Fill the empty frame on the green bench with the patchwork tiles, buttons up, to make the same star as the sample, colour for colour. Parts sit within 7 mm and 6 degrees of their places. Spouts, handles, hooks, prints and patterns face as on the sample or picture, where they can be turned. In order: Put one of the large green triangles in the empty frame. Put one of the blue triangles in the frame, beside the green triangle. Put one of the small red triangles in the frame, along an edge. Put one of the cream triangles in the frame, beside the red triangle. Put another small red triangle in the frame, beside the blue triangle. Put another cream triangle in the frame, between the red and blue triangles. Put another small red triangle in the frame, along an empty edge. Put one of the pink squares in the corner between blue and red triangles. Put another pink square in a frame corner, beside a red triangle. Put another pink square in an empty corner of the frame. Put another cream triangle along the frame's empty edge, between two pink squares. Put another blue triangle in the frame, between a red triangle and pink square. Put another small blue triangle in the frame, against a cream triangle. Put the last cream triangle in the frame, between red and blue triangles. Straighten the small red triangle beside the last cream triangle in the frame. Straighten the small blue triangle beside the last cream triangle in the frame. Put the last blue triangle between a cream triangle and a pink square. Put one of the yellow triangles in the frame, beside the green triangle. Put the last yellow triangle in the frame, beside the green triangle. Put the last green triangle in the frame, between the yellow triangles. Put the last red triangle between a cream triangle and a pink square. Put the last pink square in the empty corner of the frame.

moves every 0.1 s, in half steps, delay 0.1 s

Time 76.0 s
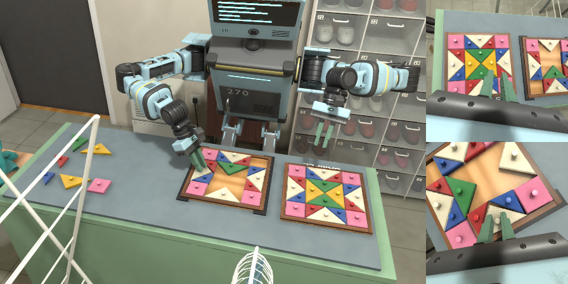C536 R493702487542587474446501416016e422656561 L584670476474583450411499546016e667642537

R500496500
R500488500
R500478500
R503472502500498500500
R510472507500494500500
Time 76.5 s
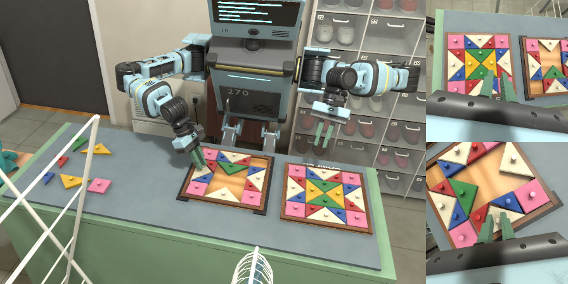C536 R493698487542587474447501415016e422654561 L584670476474583450411499546016e667642537

R521480516500488500500e504484498
R534492528501480498500
R538502532501478498500
R530510526500482500500
R518508516500488500500
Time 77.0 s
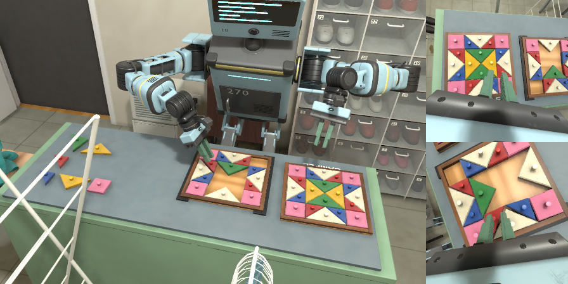C536 R500696493546587481460501408016e423653560 L584670476474583450411499546016e667641537

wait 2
R500500500
hold
R502506501500500500507
R503514500
R502520501
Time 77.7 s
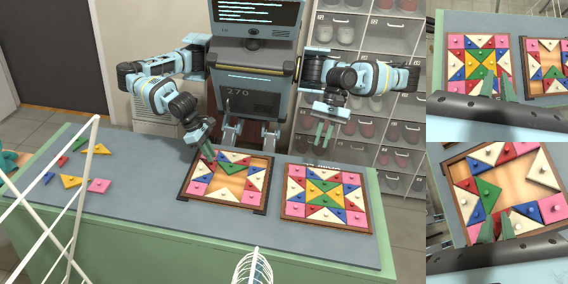C536 R501698494546587482462501407023e423654560 L584670476474583450411499546016e667641537

R500520500
R500516500
R500512500
R500508500
hold
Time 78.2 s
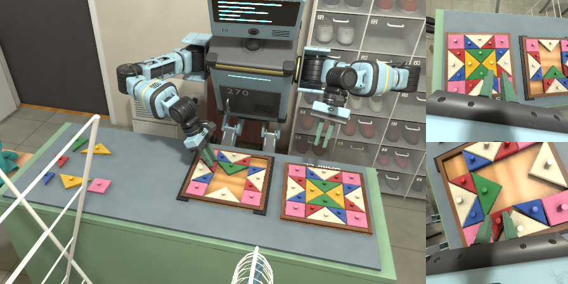C536 R502702494546587482462501407023e423656560 L584670476474583450411499546016e667641537

hold
hold
R500500500500500500484
hold
hold
R500502500500500500500
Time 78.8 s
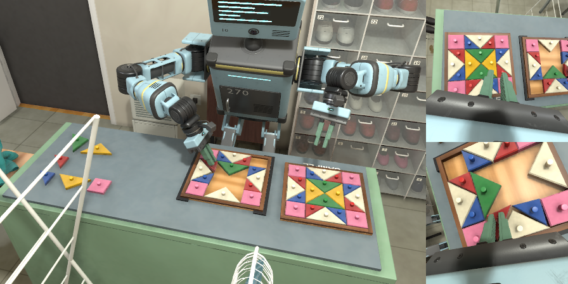C536 R501702494546587482462501407008e423656560 L584670476474583450411499546016e667641537

hold
R500502500500500500497
hold
hold
R498502503500502500500
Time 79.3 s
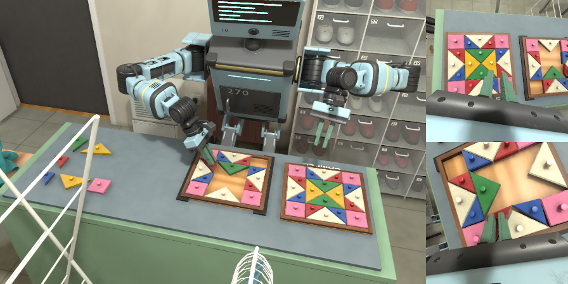C536 R501702494546587482462501407008e423656560 L584670476474583450411499546016e667641537

R495502506
R491502508499504502500
R491502508
R492500507
hold
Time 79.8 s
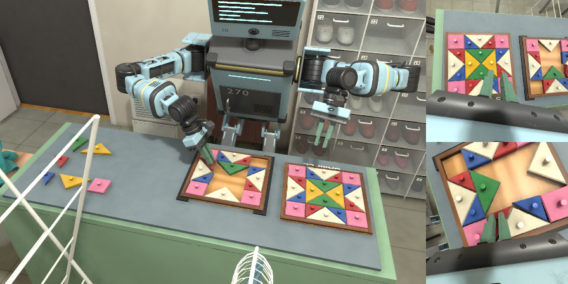C536 R500702496546587480460500408008e421656562 L584670476474583450411499546016e667641537

hold
hold
hold
R500500500500502500508
hold
hold
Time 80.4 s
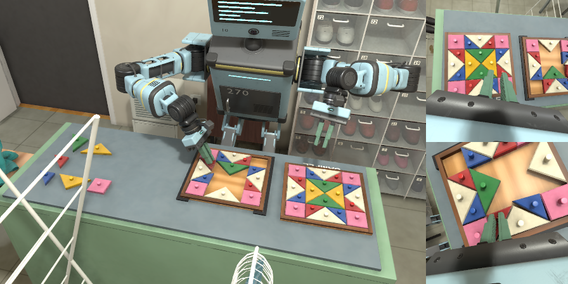C536 R500702496545587480459500409015e421656562 L584670476474583450411499546016e667641537

hold
hold
R498498499
R498488499
R500476500
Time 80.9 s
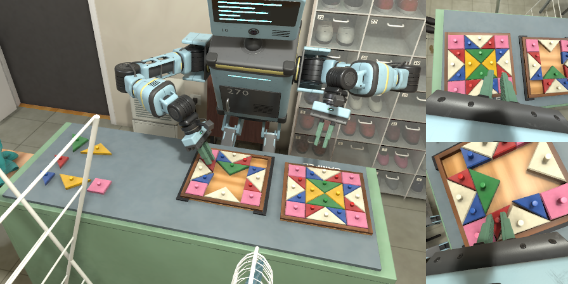C536 R500701496545587480459500409016e421655562 L584670476474583450411499546016e667641537

R501466496
R500464490
R495470474503498500500
R491484453
R489500436500498500500
